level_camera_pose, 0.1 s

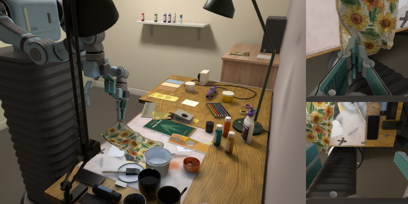R -195 347 785, 0 100 0, -45 0 -89, 120. L -173 587 1099, -4 90 -42, -58 -37 -73, 1. Camera 670, 0 42 91, 100 -1 0
R451587446500600500455500411120 L457647525496590458442463427001

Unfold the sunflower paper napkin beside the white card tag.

L457645524495590458441463428000
